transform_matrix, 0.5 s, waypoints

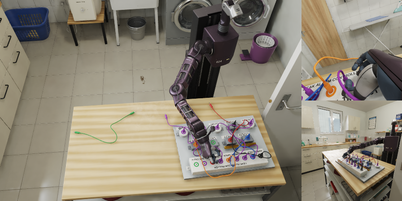R 710 -319 89, 53 65 -55, 77 -63 0, 13, tips 14 21 90, 14 58 91, 5 37 62, -8 34 54, -18 33 50. Base. Camera 1209 -830 1427, -58 18 -79, 32 95 -3
matrix: 0.351 0.774 0.527 0.710 0.425 -0.633 0.647 -0.319 0.834 -0.003 -0.552 0.089; gripper: 0.013; thumb: 0.014 0.021 0.090; index: 0.014 0.058 0.091; middle: 0.005 0.037 0.062; ring: -0.008 0.034 0.054; little: -0.018 0.033 0.050
base: 0.000 0.000 0.000

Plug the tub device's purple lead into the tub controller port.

matrix: 0.350 0.775 0.527 0.686 0.424 -0.632 0.648 -0.347 0.835 -0.003 -0.550 0.145; gripper: 0.012; thumb: 0.014 0.022 0.090; index: 0.014 0.057 0.091; ring: -0.008 0.034 0.055
